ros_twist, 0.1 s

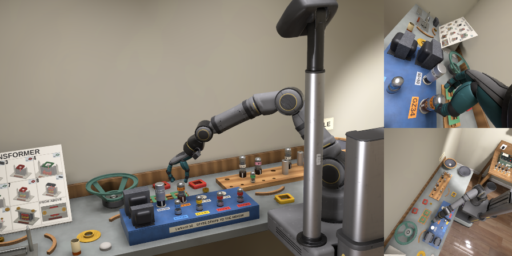R 389 436 148, 1 -1 -100, 60 80 0, 38, tips 12 14 104, 18 64 105, 3 64 105. Base. Camera -1118 843 793, 92 -29 -28, -31 -95 -5

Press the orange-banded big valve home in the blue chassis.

twist: {linear: {x: 0.040, y: 0.045, z: -0.010}, angular: {x: 0.00, y: 0.00, z: 0.00}}
gripper: {position: 0.038}
thumb: {thumb_x: 0.000, thumb_y: 0.000, thumb_z: 0.000}
index: {index_x: 0.000, index_y: 0.000, index_z: 0.000}
middle: {middle_x: 0.000, middle_y: 0.000, middle_z: 0.000}
cmd_vel: {linear: {x: 0.000, y: 0.000}, angular: {z: 0.00}}
